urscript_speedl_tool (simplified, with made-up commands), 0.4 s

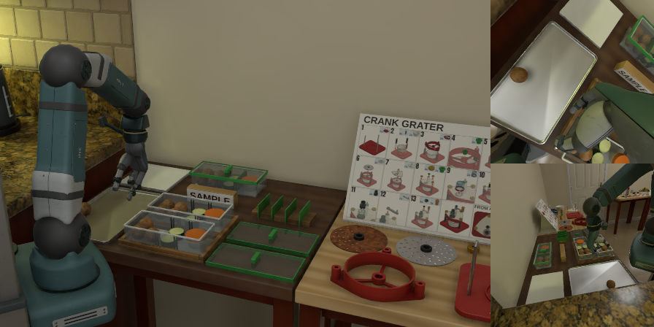R -327 690 1513, -33 71 -62, 39 70 60, 32, tips 15 14 125, 15 79 125, 6 44 74. Base. Camera 797, 0 38 93, 100 1 0

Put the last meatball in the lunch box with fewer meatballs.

speedl(in_tool([0.113, -0.010, 0.003, 0.07, 0.75, 1.14]), a=5)
rq_move(170)
set_thumb([0.000, 0.000, 0.000])
set_index([0.000, 0.000, 0.000])
set_middle([0.000, 0.000, 0.000])
set_base([0.000, 0.000, 0.000])
